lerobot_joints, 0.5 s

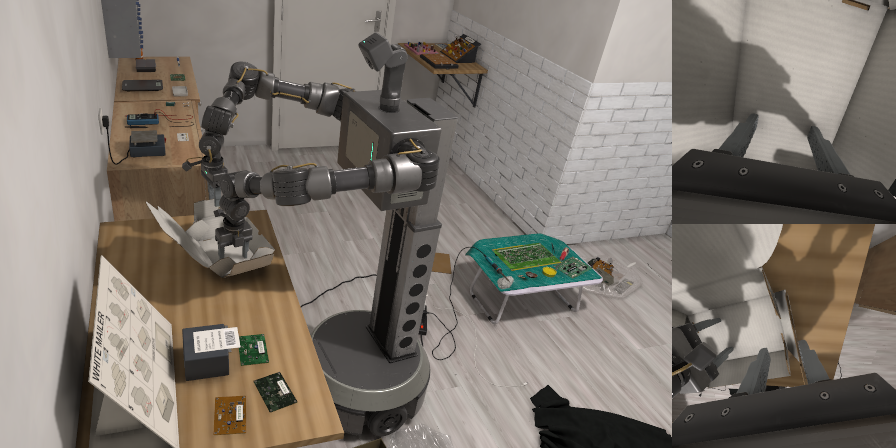R joints 104 20 -113 86 -70 16 -32, 577 -172 146, 0 5 -100, 15 -99 -5, 40. L joints 87 -4 -112 67 -64 6 81, 558 -6 15, 1 -8 -100, -99 -14 0, 70. Torso joints 745. Base. Camera 927 1504 1139, -37 -76 -53, -92 39 8
{"right_j1.pos": 104.2, "right_j2.pos": 19.6, "right_j3.pos": -113.4, "right_j4.pos": 86.1, "right_j5.pos": -69.8, "right_j6.pos": 15.9, "right_j7.pos": -31.7, "right_grip.pos": 37, "left_j1.pos": 87.1, "left_j2.pos": -3.6, "left_j3.pos": -111.9, "left_j4.pos": 66.9, "left_j5.pos": -64.2, "left_j6.pos": 6.4, "left_j7.pos": 81.0, "left_grip.pos": 63, "t1.pos": 744.6, "forward.pos": 0.0, "left.pos": 0.0, "turn_left.pos": 0.0}

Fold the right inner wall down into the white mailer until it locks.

{"right_j1.pos": 106.0, "right_j2.pos": 32.3, "right_j3.pos": -114.2, "right_j4.pos": 96.5, "right_j5.pos": -64.6, "right_j6.pos": 0.4, "right_j7.pos": -34.3, "right_grip.pos": 28, "left_j1.pos": 92.5, "left_j2.pos": 0.3, "left_j3.pos": -107.0, "left_j4.pos": 75.2, "left_j5.pos": -68.9, "left_j6.pos": 7.1, "left_j7.pos": 84.8, "left_grip.pos": 91, "t1.pos": 744.1, "forward.pos": 0.0, "left.pos": 0.0, "turn_left.pos": 0.0}
